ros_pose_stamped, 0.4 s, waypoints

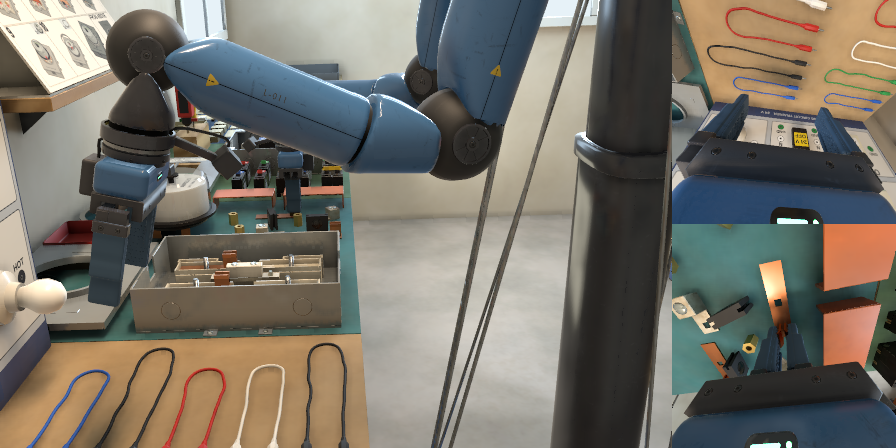R 393 -414 28, 0 0 -100, -1 -100 0, 14. L 526 305 203, 24 5 -97, -1 100 5, 94. Base. Camera 303 926 475, 0 -94 -35, -100 1 -3
right_pose: {position: {x: 0.3935, y: -0.4141, z: 0.0282}, orientation: {x: 1.000, y: -0.004, z: -0.001, w: 0.001}}
right_gripper: {position: 0.0137}
left_pose: {position: {x: 0.5256, y: 0.3053, z: 0.2025}, orientation: {x: 0.000, y: 0.992, z: 0.025, w: 0.121}}
left_gripper: {position: 0.0940}
base: {forward: 0.0000, left: 0.0000, turn_left: 0.000}

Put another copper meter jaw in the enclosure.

right_pose: {position: {x: 0.3955, y: -0.3966, z: 0.0823}, orientation: {x: 0.993, y: 0.116, z: 0.000, w: 0.002}}
right_gripper: {position: 0.0000}
left_pose: {position: {x: 0.5255, y: 0.3052, z: 0.2026}, orientation: {x: 0.000, y: 0.992, z: 0.025, w: 0.121}}
base: {forward: -0.0001, left: -0.0002, turn_left: 0.000}
